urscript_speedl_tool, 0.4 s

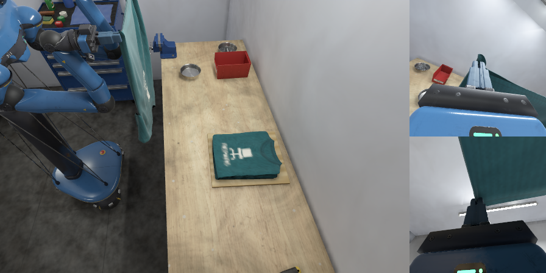R -297 465 763, 99 -3 13, -13 0 99, 3. L -350 465 1168, 99 -3 12, 10 -34 -94, 3. Base. Camera 1991, 2 81 58, 100 -3 0

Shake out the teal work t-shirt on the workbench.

speedl(in_tool([0.184, 0.000, -0.008, 0.00, 0.00, 0.00]), a=5) # right
rq_move(240) # right
speedl(in_tool([-0.173, -0.063, -0.007, 0.00, 0.00, 0.00]), a=5) # left
rq_move(252) # left
set_base([0.000, 0.000, 0.000])
